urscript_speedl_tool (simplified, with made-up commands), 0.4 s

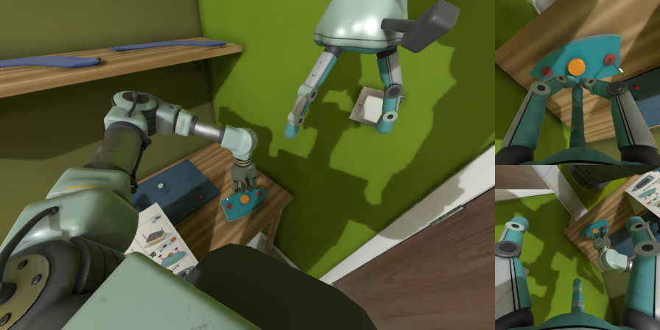R 130 129 251, 0 100 0, -91 0 42, 142, tips 0 -82 147, 71 41 147, -71 41 147. L -13 534 409, 1 100 1, -72 1 -70, 8, tips 0 12 147, 10 -6 146, -10 -6 147. Base. Camera 666, 0 70 72, 100 0 0

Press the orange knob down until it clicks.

right: speedl(in_tool([0.001, -0.001, 0.000, 0.00, 0.00, 0.00]), a=5)
right: rq_move(0)
right: set_thumb([0.000, 0.000, 0.000])
right: set_index([0.000, 0.000, 0.000])
right: set_middle([0.000, 0.000, 0.000])
left: speedl(in_tool([-0.001, -0.003, 0.076, -0.03, 0.00, 0.00]), a=5)
left: rq_move(240)
left: set_thumb([0.000, 0.000, 0.000])
left: set_index([0.000, 0.000, 0.000])
left: set_middle([0.000, 0.000, 0.000])
set_base([0.000, 0.000, 0.000])
